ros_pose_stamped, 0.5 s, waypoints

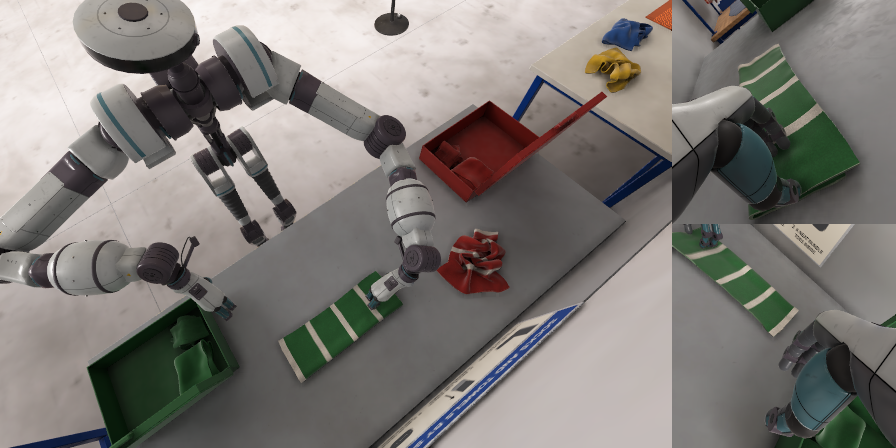R 510 -282 990, -11 -2 -99, 97 20 -11, 56, tips 21 20 154, 30 96 155, 6 96 154. L 782 165 845, 1 -2 -100, 0 100 -2, 44, tips 21 -26 154, 30 -90 154, 6 -90 155. Base. Camera 942 -53 1988, -38 20 -90, 58 81 -7
right_pose: {position: {x: 0.5099, y: -0.2817, z: 0.9902}, orientation: {x: -0.632, y: -0.773, z: 0.042, w: 0.034}}
right_gripper: {position: 0.0557}
right_thumb: {thumb_x: 0.0212, thumb_y: 0.0198, thumb_z: 0.1536}
right_index: {index_x: 0.0296, index_y: 0.0958, index_z: 0.1547}
right_middle: {middle_x: 0.0056, middle_y: 0.0961, middle_z: 0.1542}
left_pose: {position: {x: 0.7822, y: 0.1646, z: 0.8452}, orientation: {x: 0.000, y: 1.000, z: -0.009, w: 0.003}}
left_gripper: {position: 0.0441}
left_thumb: {thumb_x: 0.0211, thumb_y: -0.0257, thumb_z: 0.1536}
left_index: {index_x: 0.0298, index_y: -0.0904, index_z: 0.1543}
left_middle: {middle_x: 0.0058, middle_y: -0.0900, middle_z: 0.1545}
base: {forward: 0.0000, left: 0.0000, turn_left: 0.000}

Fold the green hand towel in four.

right_pose: {position: {x: 0.5105, y: -0.2816, z: 0.9902}, orientation: {x: -0.632, y: -0.773, z: 0.042, w: 0.034}}
right_gripper: {position: 0.0559}
right_thumb: {thumb_x: 0.0213, thumb_y: 0.0199, thumb_z: 0.1536}
right_index: {index_x: 0.0302, index_y: 0.0962, index_z: 0.1545}
right_middle: {middle_x: 0.0055, middle_y: 0.0963, middle_z: 0.1546}
left_pose: {position: {x: 0.7824, y: 0.1579, z: 0.8422}, orientation: {x: 0.000, y: 1.000, z: -0.010, w: 0.002}}
left_gripper: {position: 0.0281}
left_thumb: {thumb_x: 0.0209, thumb_y: -0.0348, thumb_z: 0.1528}
left_index: {index_x: 0.0297, index_y: -0.0830, index_z: 0.1544}
left_middle: {middle_x: 0.0058, middle_y: -0.0810, middle_z: 0.1546}
base: {forward: 0.0001, left: 0.0001, turn_left: 0.000}
